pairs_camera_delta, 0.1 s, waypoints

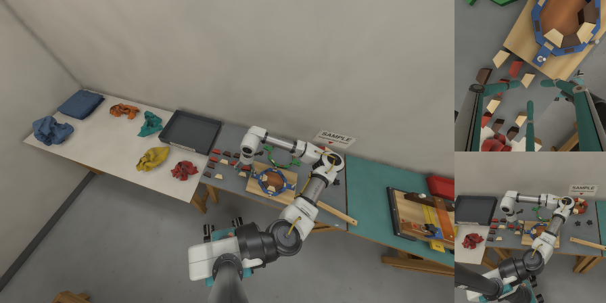R 111 113 995, 2 50 86, -25 84 -48, 51, tips 0 -32 199, 28 16 200, -27 15 199. Base. Camera 1044, 0 -50 -87

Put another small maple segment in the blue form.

position x=-6 y=+34 z=+62 rotation rx=+0.1 ry=-0.1 rz=+0.7 grip=-1 thumb thumb_x=+0 thumb_y=+0 thumb_z=+0 index index_x=+1 index_y=+0 index_z=+0 middle middle_x=+0 middle_y=+0 middle_z=+0 | base forward=+0 left=+0 turn_left=+0.0
